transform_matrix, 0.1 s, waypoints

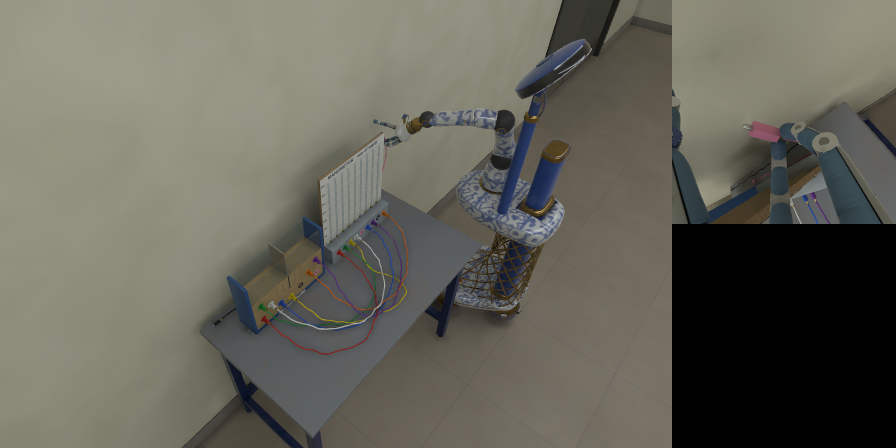R 523 326 345, 70 24 -67, -67 -13 -73, 72, tips 0 -113 126, 8 -1 147, -11 -1 146. Base. Camera -582 1884 1768, 47 -50 -72, -75 -66 -3
matrix: 0.269 -0.665 0.696 0.523 -0.961 -0.132 0.244 0.326 -0.070 -0.735 -0.675 0.345; gripper: 0.072; thumb: 0.000 -0.113 0.126; index: 0.008 -0.001 0.147; middle: -0.011 -0.001 0.146
base: 0.000 0.000 0.000

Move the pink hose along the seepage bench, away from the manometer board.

matrix: 0.318 -0.598 0.736 0.524 -0.947 -0.156 0.281 0.327 -0.053 -0.786 -0.616 0.382; gripper: 0.059; thumb: 0.000 -0.112 0.127; index: -0.004 -0.005 0.140; middle: 0.000 -0.001 0.142
base: 0.001 0.000 0.000
